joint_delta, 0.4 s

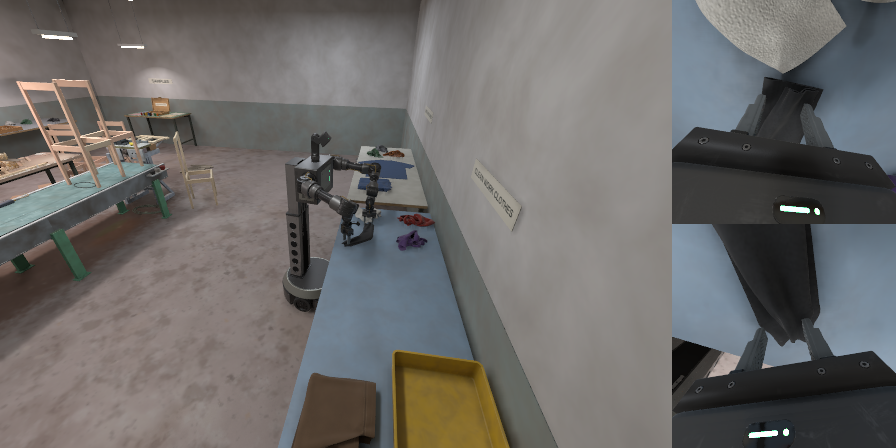R joints 85 28 -118 125 -67 -21 138, 370 -206 26, 0 0 -100, 72 -69 0, 50. L joints 86 12 -114 98 -66 -7 95, 469 97 27, 0 0 -100, 99 15 0, 50. Torso joints 760. Base. Camera 811 -1887 1180, -26 82 -50, 95 31 2

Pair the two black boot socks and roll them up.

R547507517545477542440500 L545511516543479531449500 B500500500
